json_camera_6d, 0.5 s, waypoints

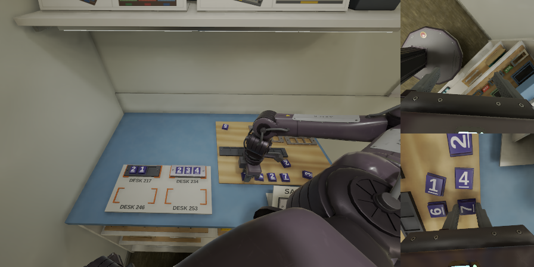R 195 177 684, 0 69 72, -4 72 -69, 32. L -208 420 445, -12 69 72, -62 -61 49, 110. Base. Head -34 46. Camera 642, 0 -69 -72
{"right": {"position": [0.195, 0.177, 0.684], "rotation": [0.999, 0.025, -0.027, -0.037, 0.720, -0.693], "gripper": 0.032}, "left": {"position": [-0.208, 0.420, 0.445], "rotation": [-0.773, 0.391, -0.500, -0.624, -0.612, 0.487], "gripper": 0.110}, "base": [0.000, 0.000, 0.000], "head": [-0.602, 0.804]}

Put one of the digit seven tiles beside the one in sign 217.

{"right": {"position": [0.194, 0.166, 0.673], "rotation": [0.999, 0.025, -0.027, -0.037, 0.720, -0.694], "gripper": 0.022}, "left": {"position": [-0.208, 0.420, 0.445], "rotation": [-0.773, 0.390, -0.500, -0.624, -0.611, 0.487], "gripper": 0.110}, "base": [0.000, 0.000, 0.000], "head": [-0.602, 0.804]}
